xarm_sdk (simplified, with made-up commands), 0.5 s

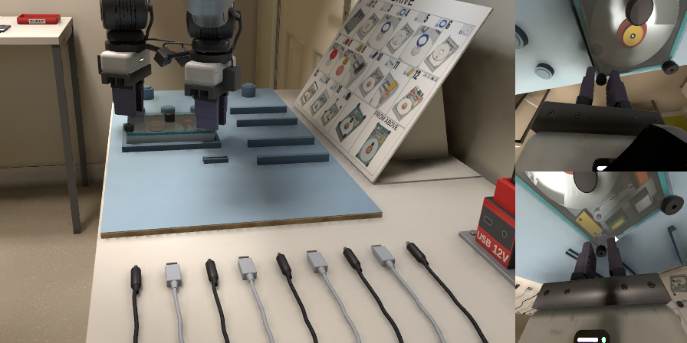R 58 22 57, 0 0 -100, 32 95 0, 22. L -97 82 56, -1 0 -100, -19 -98 0, 22. Base. Camera 144 -859 347, 0 92 -40, 100 2 3
right.set_servo_cartesian([58.0, 21.6, 57.2, 179.9, 0.1, 161.3])
right.set_gripper_position(195)
left.set_servo_cartesian([-97.0, 81.6, 56.4, 179.7, 0.3, -10.8])
left.set_gripper_position(196)
base.move(0.0, 0.0, 0.0)

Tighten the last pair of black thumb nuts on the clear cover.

right.set_servo_cartesian([58.4, 21.1, 56.9, 180.0, 0.2, 223.7])
left.set_servo_cartesian([-96.3, 80.7, 56.7, 179.9, 0.1, 53.2])
base.move(0.0, -0.1, 0.0)
